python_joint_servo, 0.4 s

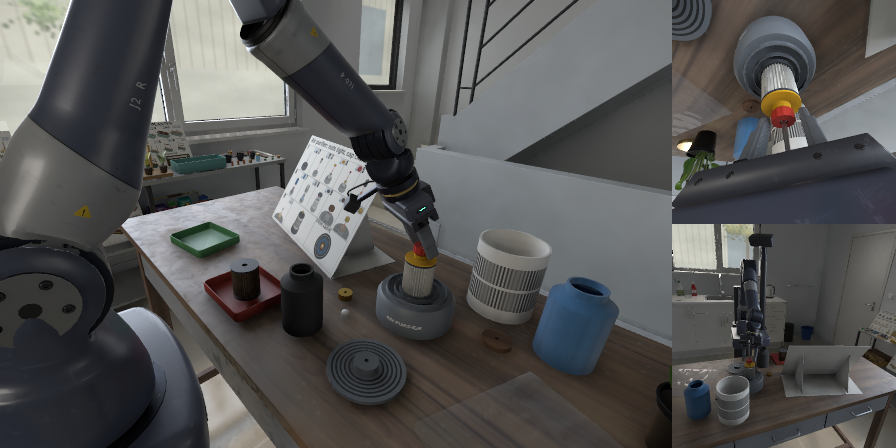R joints 2 34 93 -22 28 -142, 584 -55 160, 43 -19 -88, 39 92 -1, 44. Torso joints 570. Base. Camera 104 -372 438, 59 70 -40, 77 -64 3
arm.servo_j([0.030, 0.590, 1.628, -0.379, 0.495, -2.483])
arm.gripper.move(0.044)
torso.move(0.570)
base.move(0.000, 0.000, 0.000)

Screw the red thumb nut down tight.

arm.servo_j([0.040, 0.587, 1.631, -0.342, 0.481, -2.558])
arm.gripper.move(0.004)
